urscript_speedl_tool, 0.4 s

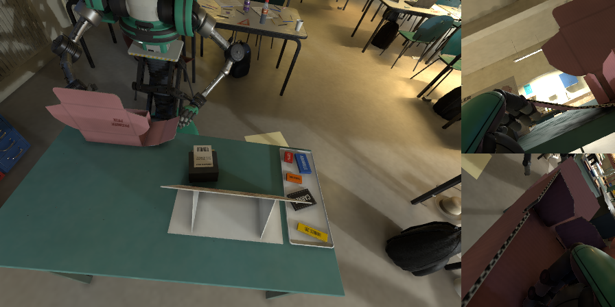R -449 762 679, 1 96 -27, 100 -1 0, 0, tips 9 42 122, 21 40 121, 3 52 126, -12 51 122, -28 53 109. L -163 772 770, -35 53 -78, 2 83 56, 79, tips 15 0 124, 21 -93 126, 4 -94 125, -13 -94 122, -27 -93 108. Base. Camera 1557, 10 78 62, 99 -13 0

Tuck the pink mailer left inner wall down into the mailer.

speedl(in_tool([0.000, 0.000, 0.000, 0.00, 0.00, 0.00]), a=5) # right
rq_move(255) # right
set_thumb([0.000, 0.000, 0.000]) # right
set_index([0.000, 0.000, 0.000]) # right
set_middle([0.000, 0.000, 0.000]) # right
set_ring([0.000, 0.000, 0.000]) # right
set_little([0.000, 0.000, 0.000]) # right
speedl(in_tool([0.131, -0.092, -0.036, -0.13, 0.23, -0.56]), a=5) # left
rq_move(23) # left
set_thumb([0.000, 0.009, 0.000]) # left
set_index([0.000, -0.012, -0.002]) # left
set_middle([0.000, -0.003, 0.000]) # left
set_ring([0.000, -0.009, 0.000]) # left
set_little([-0.001, -0.007, -0.002]) # left
set_base([0.000, 0.000, 0.000])
